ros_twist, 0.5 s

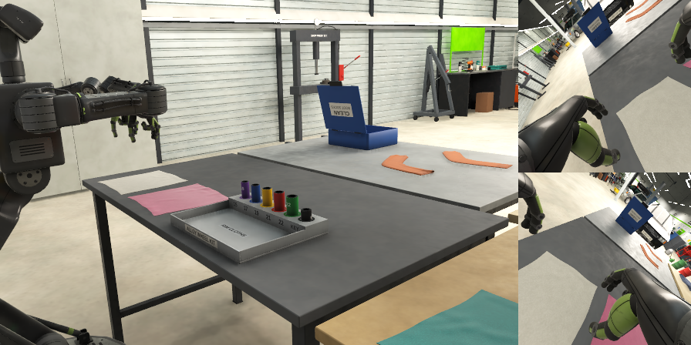R 442 113 192, 1 0 -100, 100 2 1, 66, tips 15 6 124, 24 87 125, 6 88 126, -10 40 66, -21 39 59. L 445 322 191, 2 0 -100, -100 0 -2, 66, tips 15 -7 125, 24 -87 125, 6 -87 125, -10 -40 66, -21 -39 60. Base. Camera -198 -1511 439, 57 79 -23, 80 -59 -5

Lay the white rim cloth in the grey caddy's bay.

right_twist: {linear: {x: 0.003, y: -0.003, z: -0.034}, angular: {x: 0.00, y: 0.00, z: 0.00}}
right_gripper: {position: 0.066}
right_thumb: {thumb_x: 0.000, thumb_y: 0.000, thumb_z: 0.000}
right_index: {index_x: 0.000, index_y: 0.000, index_z: 0.000}
right_middle: {middle_x: 0.000, middle_y: 0.000, middle_z: 0.000}
right_ring: {ring_x: 0.000, ring_y: 0.000, ring_z: 0.000}
right_little: {little_x: 0.000, little_y: 0.000, little_z: 0.000}
left_twist: {linear: {x: 0.000, y: -0.001, z: -0.035}, angular: {x: 0.00, y: 0.00, z: 0.00}}
left_gripper: {position: 0.066}
left_thumb: {thumb_x: 0.000, thumb_y: 0.000, thumb_z: 0.000}
left_index: {index_x: 0.000, index_y: 0.000, index_z: 0.000}
left_middle: {middle_x: 0.000, middle_y: 0.000, middle_z: 0.000}
left_ring: {ring_x: 0.000, ring_y: 0.000, ring_z: 0.000}
left_little: {little_x: 0.000, little_y: 0.000, little_z: 0.000}
cmd_vel: {linear: {x: 0.000, y: -0.001}, angular: {z: 0.000}}
